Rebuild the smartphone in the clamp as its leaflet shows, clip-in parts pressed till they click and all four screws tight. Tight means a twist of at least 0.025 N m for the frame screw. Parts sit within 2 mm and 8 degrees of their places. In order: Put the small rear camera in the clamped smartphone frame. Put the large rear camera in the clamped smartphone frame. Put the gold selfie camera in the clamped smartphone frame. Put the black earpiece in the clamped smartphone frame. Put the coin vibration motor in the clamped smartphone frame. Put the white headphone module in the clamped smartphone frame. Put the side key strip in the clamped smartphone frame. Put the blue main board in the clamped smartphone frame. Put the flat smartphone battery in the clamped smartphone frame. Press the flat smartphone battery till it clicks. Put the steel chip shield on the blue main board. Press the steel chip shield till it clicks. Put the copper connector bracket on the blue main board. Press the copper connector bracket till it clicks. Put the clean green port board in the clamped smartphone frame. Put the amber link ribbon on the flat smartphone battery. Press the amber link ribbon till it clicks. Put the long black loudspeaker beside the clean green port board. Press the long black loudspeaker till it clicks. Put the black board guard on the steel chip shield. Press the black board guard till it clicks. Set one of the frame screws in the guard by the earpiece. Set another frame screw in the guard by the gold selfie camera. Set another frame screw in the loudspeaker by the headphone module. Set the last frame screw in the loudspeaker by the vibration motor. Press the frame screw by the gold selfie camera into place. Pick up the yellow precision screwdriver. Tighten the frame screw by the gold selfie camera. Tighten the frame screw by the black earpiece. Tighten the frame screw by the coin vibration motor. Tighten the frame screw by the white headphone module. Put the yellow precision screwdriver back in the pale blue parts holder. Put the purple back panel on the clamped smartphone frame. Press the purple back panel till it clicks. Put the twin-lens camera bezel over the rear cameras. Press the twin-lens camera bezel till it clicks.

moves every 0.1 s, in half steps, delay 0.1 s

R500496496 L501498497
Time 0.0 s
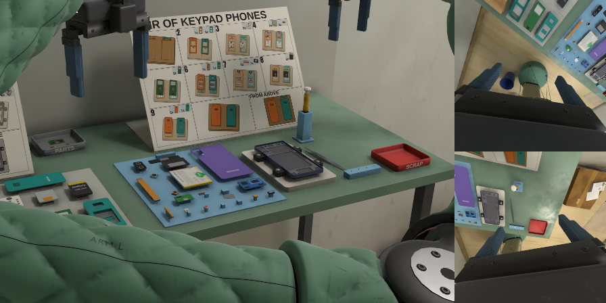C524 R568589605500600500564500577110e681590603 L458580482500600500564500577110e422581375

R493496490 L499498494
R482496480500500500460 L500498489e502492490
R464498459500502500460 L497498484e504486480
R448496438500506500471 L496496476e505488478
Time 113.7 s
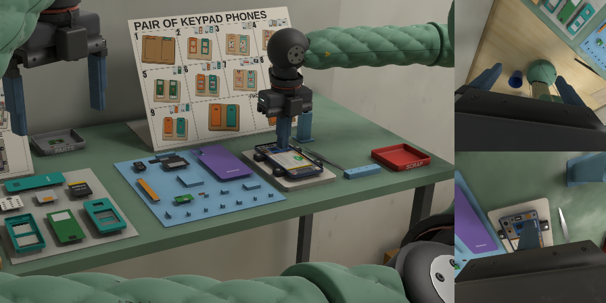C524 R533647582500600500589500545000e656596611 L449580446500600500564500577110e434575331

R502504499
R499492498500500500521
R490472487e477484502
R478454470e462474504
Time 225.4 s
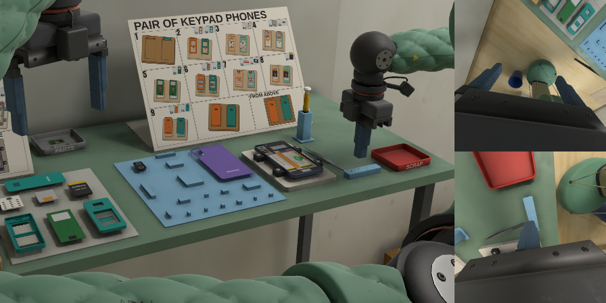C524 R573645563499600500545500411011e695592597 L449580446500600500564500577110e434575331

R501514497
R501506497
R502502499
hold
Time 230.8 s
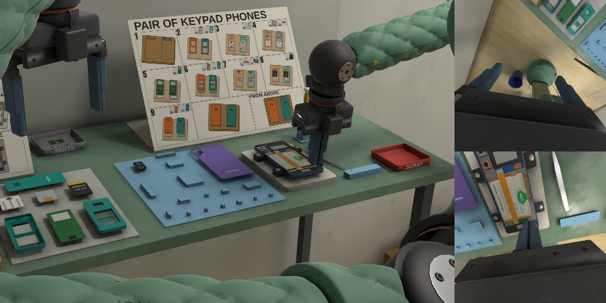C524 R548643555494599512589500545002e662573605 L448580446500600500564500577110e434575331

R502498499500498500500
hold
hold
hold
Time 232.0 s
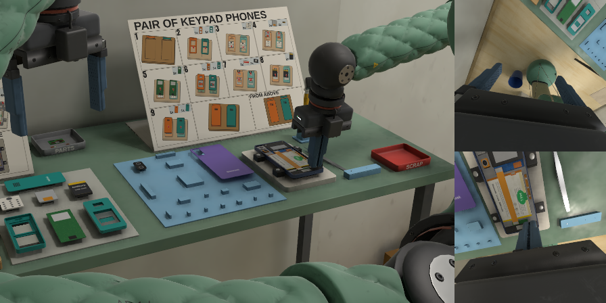C524 R548645555494599512589500545002e662574605 L448580446500600500564500577110e434575331

hold
R502498499
hold
hold
R502498499
R502500499
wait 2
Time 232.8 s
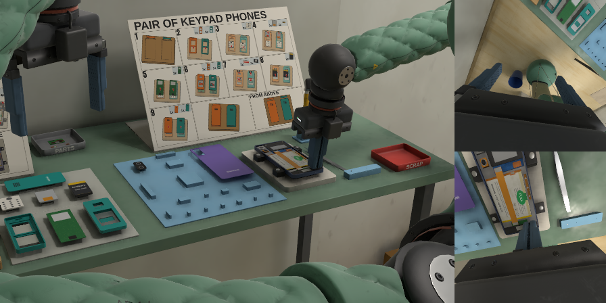C524 R548646555494599512589500545002e662574606 L448580446500600500564500577110e434575331

hold
R502498499
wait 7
R502498499500504500500
R502498499500524500500
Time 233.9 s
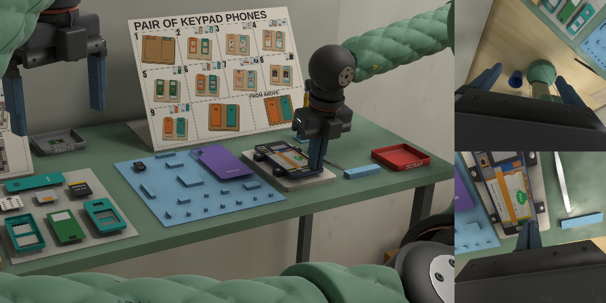C524 R548646555494599512589500545002e662574606 L448580446500600500564500577110e434575331

R504498500500548500500
R506498499500572500500e477486502
R506498499501590502500
R506498499500598500500e471480500
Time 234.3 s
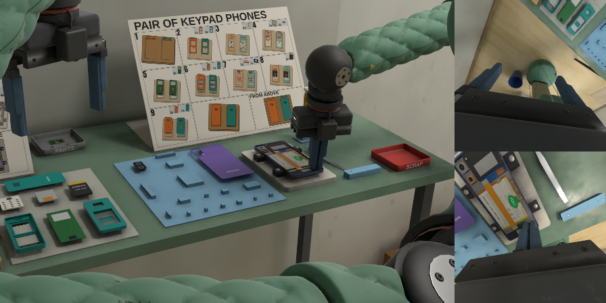C524 R548646555500599513600500504002e659572606 L448580446500600500564500577110e434575331

R507498497500602500500
R506496495500600500500e478484499
R507498497500598500500e481484497
R505498498500580500500
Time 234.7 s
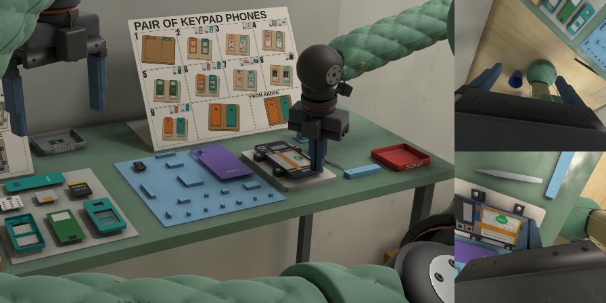C524 R550646555510599509568499427002e655568605 L448580446500600500564500577110e434575331

R503498497501560502500
R504498498500532500500
hold
R502498499500502500500
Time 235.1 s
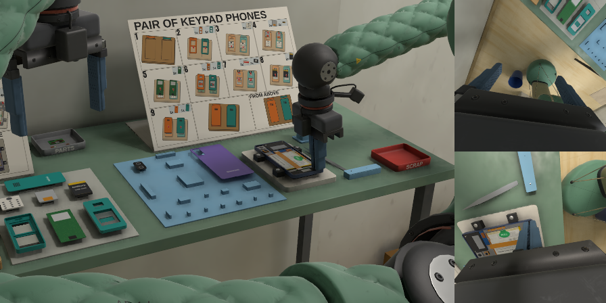C524 R550646555512599505545499411002e655568605 L448580446500600500564500577110e434575331

hold
hold
hold
hold
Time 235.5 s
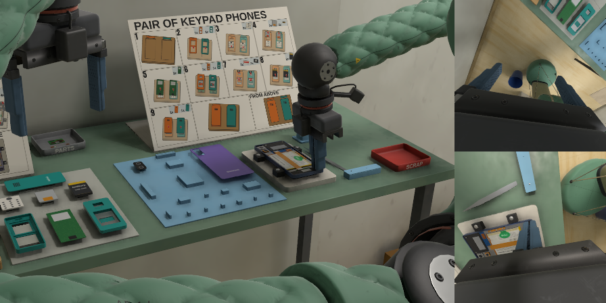C524 R550646555512599505545499411002e655568605 L448580446500600500564500577110e434575331

hold
hold
hold
hold
R502498499500500500524
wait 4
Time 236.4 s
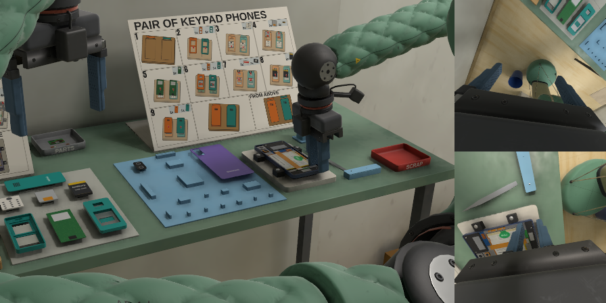C524 R550646555512599505545499411026e655568605 L448580446500600500564500577110e434575331

R502492499
R502486499
R502488499
hold
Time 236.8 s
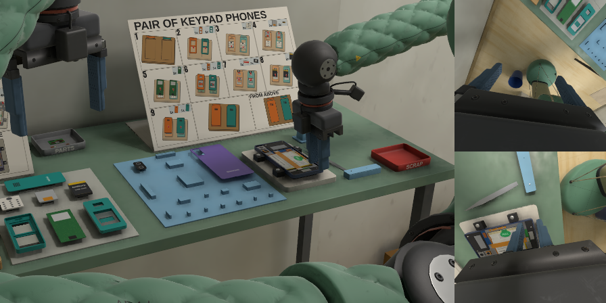C524 R550644555512599505545499411026e655567605 L448580446500600500564500577110e434575331

hold
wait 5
R502500495493498514474
R500500491487498525500
R502500495491500519500
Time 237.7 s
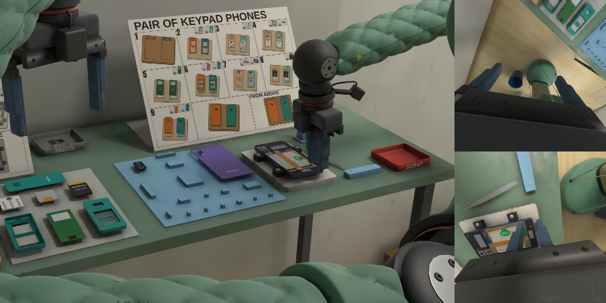C524 R550645554505600502546499411024e662572605 L448580446500600500564500577110e434575331

hold
R499498498
hold
hold
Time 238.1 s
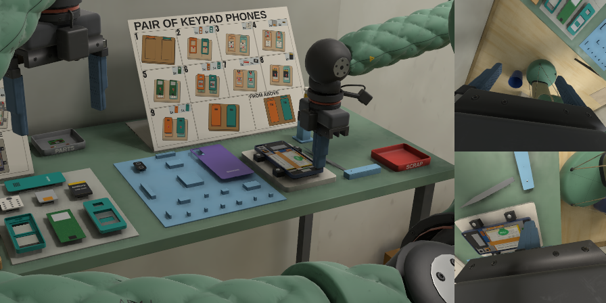C524 R549645553500600500546500411000e663573605 L448580446500600500564500577110e434575331

hold
R504500498
R504506498
R502506499
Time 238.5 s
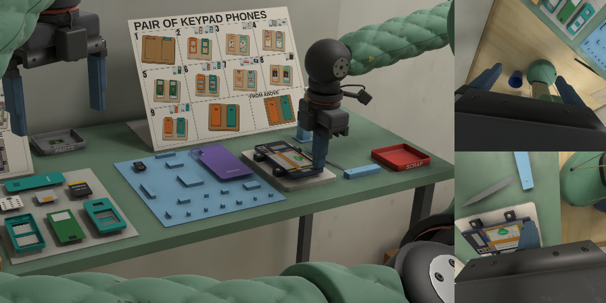C524 R550645553500600500546500411000e663573605 L449580446500600500564500577110e434575331

R500504500e492496501
Re492494501
hold
hold
